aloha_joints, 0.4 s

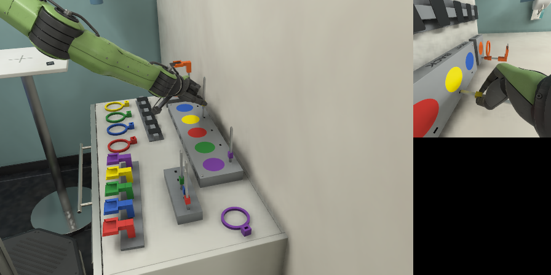R joints -25 63 61 19 2, 382 -676 95, 46 -65 -60, 81 59 -1, 3, tips 15 33 124, 16 58 125, 7 45 63, -10 43 56. Torso joints 882. Base. Camera -567 -1012 602, 80 27 -54, 32 -95 0
[-0.430, 1.096, 1.056, 0.330, 0.035, 0.03, 0.015, 0.033, 0.124, 0.016, 0.058, 0.125, 0.007, 0.045, 0.063, -0.010, 0.043, 0.056, 0.882, 0.000, 0.000, 0.000]

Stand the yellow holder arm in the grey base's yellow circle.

[-0.397, 1.067, 1.030, 0.334, -0.005, 0.00, 0.016, 0.042, 0.121, 0.017, 0.051, 0.123, 0.007, 0.045, 0.063, -0.010, 0.043, 0.056, 0.882, 0.000, 0.000, 0.000]
